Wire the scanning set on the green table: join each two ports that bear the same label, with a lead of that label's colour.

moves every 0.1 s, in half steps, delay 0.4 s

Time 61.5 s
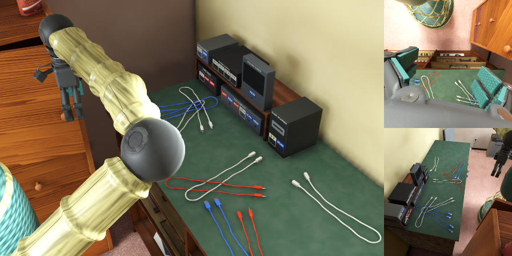C539 R411676498499600499479500598112e476629397

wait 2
R502502504
R505506509504502498500
R508510515508504499500
R510512519510504500500e501496493
R515516526511504499500e498492493
R517520532514506496500e498496493
R522522536518506497500e499498492
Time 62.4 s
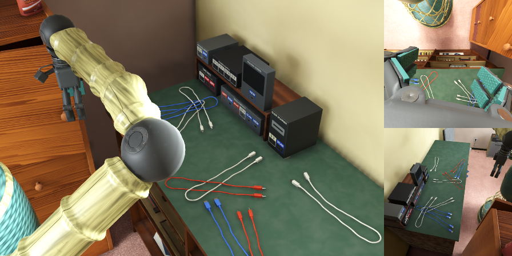C539 R412677499500600502480499598112e476630397

R528522541520506498500e502496488
R531522544521506497500e502496488
R534526547524506496500e502496488
R539526550527504496500e502496486
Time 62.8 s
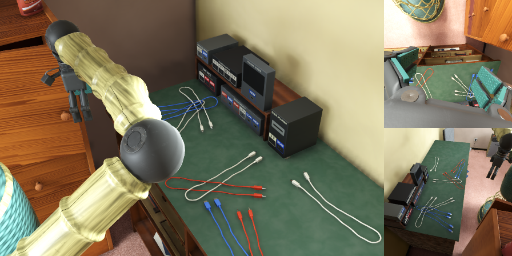C539 R416682506502599511484490598112e476629395

R543524551528502495500e503494484
R544522550531502494500e503496484
R546520551531500494500e503494481
R548520548531498494500e501494483
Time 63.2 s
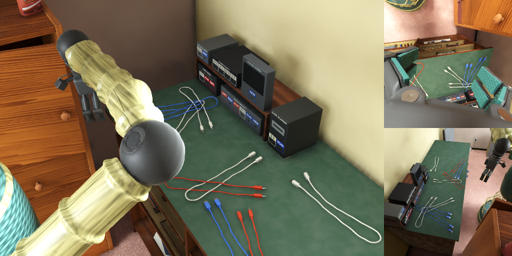C539 R424688517505595529488471595112e476628393

R548518545532496493500e501494480
R545516540532492493500e502494478
R543514536532490493500e501492477
R541514529532488496500e501492477
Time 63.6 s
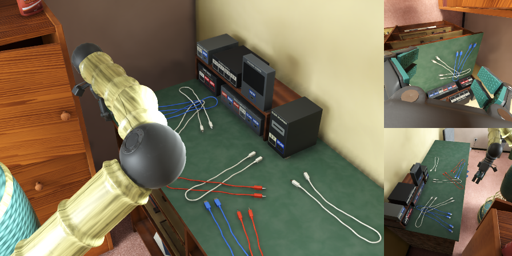C539 R435693528509586549487452587112e477627390

R536514522529484496500e502494476
R531514516528480495500e501494477
R523516506525478495500e501494477
R518518497524476496500e501492477
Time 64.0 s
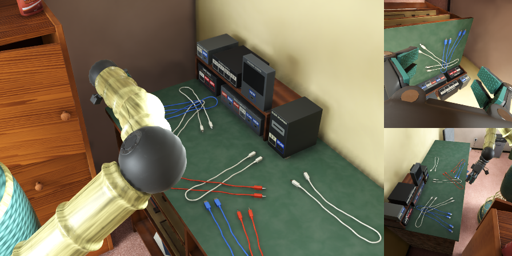C539 R444696536509574567479436574112e477626387

R516520490521472497500e499492479
R518524484516470493500e497490482
R530528483514468483500e489484491
R545532483507466472500e476474504
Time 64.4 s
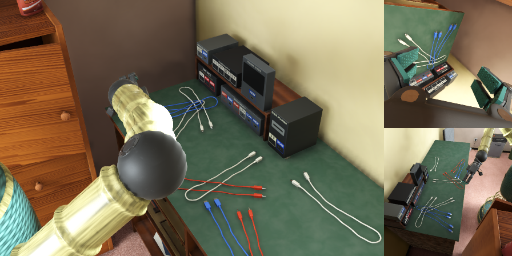C539 R450700538498557582465422553112e477624381

R561540480502460460500e464462515
R570538475499462457500e459462521
R572536466493466458500e458462522
R573536456486466460500e457464524
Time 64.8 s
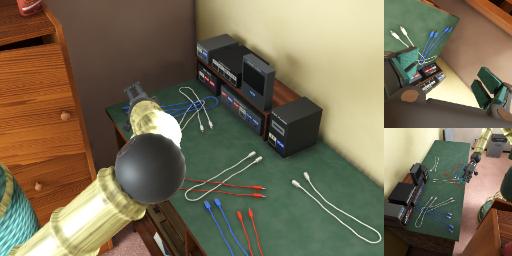C539 R457706535484550585445424534112e475621379

R574536445482468462500e457464524
R578534435478470464500e457466521
R578528427476470467500
R579524420473472470500
